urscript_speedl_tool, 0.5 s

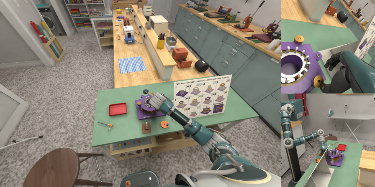R 149 632 403, -1 100 1, 70 0 71, 41, tips 12 16 125, 24 72 125, 6 72 125, -10 40 66, -21 39 60. Base. Head -10 50. Camera 733, 0 77 64, 100 0 0

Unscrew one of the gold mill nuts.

speedl(in_tool([0.062, -0.015, 0.003, 0.00, 0.00, 0.00]), a=5)
rq_move(165)
set_thumb([0.005, 0.006, 0.001])
set_index([0.000, 0.000, 0.000])
set_middle([0.000, 0.000, 0.000])
set_ring([0.000, 0.000, 0.000])
set_little([0.000, 0.000, 0.000])
set_base([0.000, -0.001, 0.000])
set_head([0.00, 0.00])
